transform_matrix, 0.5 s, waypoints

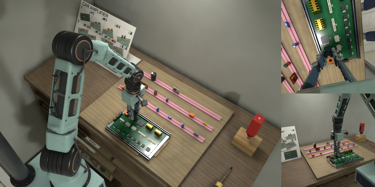R 453 56 78, 0 0 -100, -100 1 0, 28. Base. Camera -132 -469 1170, 49 41 -77, 63 -77 0
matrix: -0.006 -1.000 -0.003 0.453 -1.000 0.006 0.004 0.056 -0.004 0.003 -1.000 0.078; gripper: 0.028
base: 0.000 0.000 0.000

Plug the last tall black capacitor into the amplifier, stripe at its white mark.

matrix: -0.007 -1.000 -0.001 0.453 -1.000 0.007 0.004 0.056 -0.004 0.001 -1.000 0.078; gripper: 0.038
